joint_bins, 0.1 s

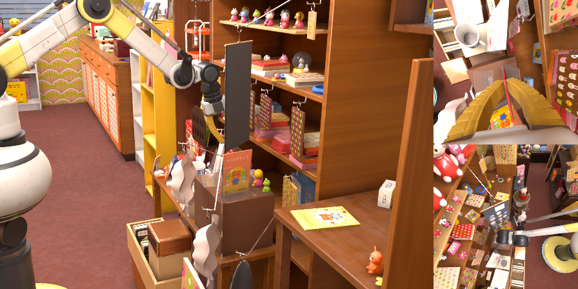R joints 42 59 131 -2 75 -82, 580 -511 786, 17 -20 -96, 62 -74 26, 2. Torso joints 71. Camera -899 -1091 1295, 88 36 -31, 38 -92 0

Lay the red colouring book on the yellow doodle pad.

128 124 129 128 128 128 0 128
